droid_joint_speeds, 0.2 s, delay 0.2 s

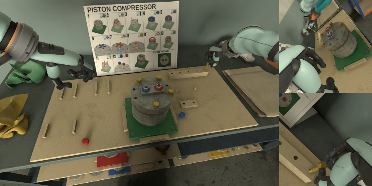R joints 90 71 -80 75 97 -53 38, 689 -335 72, 0 0 -100, 99 12 0, 4, tips 14 26 91, 15 47 93, 6 37 53. L joints 90 84 -47 127 130 -76 27, 426 144 223, 0 0 -100, -44 90 0, 15, tips 14 -20 91, 14 -58 91, 5 -37 62. Torso joints 155. Base. Head -1 37. Camera 207 -2 460, 63 -1 -78, -2 -100 0

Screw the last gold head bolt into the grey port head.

[0.20, 0.19, 0.16, 0.35, 0.33, -0.31, -0.21, 1.00, 0.000, 0.000, 0.000, 0.000, 0.000, 0.000, 0.000, 0.000, 0.000, 0.00, 0.00, 0.00, 0.00, 0.00, 0.00, 0.00, 0.82, 0.000, 0.000, 0.000, 0.000, 0.000, 0.000, 0.000, 0.000, 0.000, 0.000, 0.000, 0.000, 0.00, 0.00, 0.00]
